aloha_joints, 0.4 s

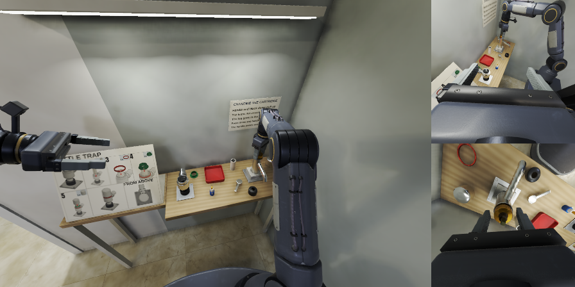R joints -13 42 -40 61 7 77 127, 572 -341 168, 0 0 -100, -56 83 0, 58. L joints 5 -1 -15 85 46 95 94, 398 236 425, 24 -87 -43, -94 -32 12, 110. Torso joints 458. Base. Camera 58 -15 684, 77 -14 -62, -17 -98 0
[0.091, -0.023, -0.268, 1.485, 0.795, 1.660, 1.643, 1.00, -0.220, 0.741, -0.706, 1.069, 0.123, 1.347, 2.217, 0.53, 0.458, 0.000, 0.000, 0.000]

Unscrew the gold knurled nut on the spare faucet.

[0.091, -0.023, -0.268, 1.485, 0.795, 1.660, 1.643, 1.00, -0.222, 0.742, -0.707, 1.067, 0.122, 1.349, 2.220, 0.26, 0.458, 0.000, 0.000, 0.000]
